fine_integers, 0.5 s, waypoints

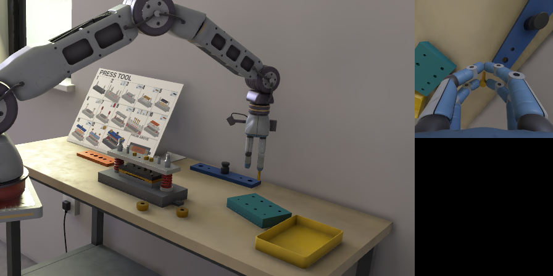R 1000 -11 886, 1 -1 -100, 57 82 0, 0, tips 19 -6 146, 18 7 146, -18 11 146, -18 -15 147. Camera 214 -1160 1308, 46 85 -25, 89 -46 8
99983,-1118,88583,9382,29892,-44,0,1875,-602,14608,1842,686,14605,-1842,1114,14642,-1842,-1523,14679

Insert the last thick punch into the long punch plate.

83250,5375,94081,13615,28297,-32,0,1875,-352,14513,1842,312,14434,-1842,556,14414,-1842,-973,14518
